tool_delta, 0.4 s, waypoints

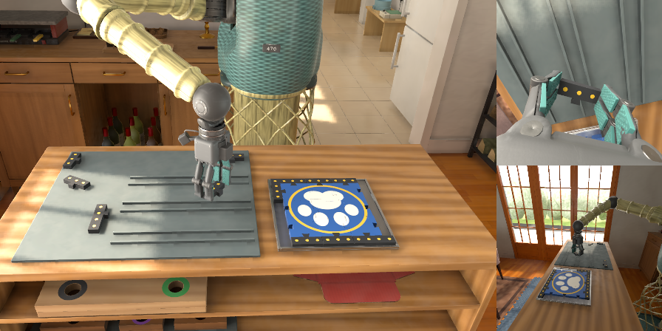R -74 644 922, -1 100 0, 49 0 87, 69. Base. Camera 725, 1 53 85, 100 -2 0

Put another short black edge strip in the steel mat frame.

R385557504500499459491 B500500500
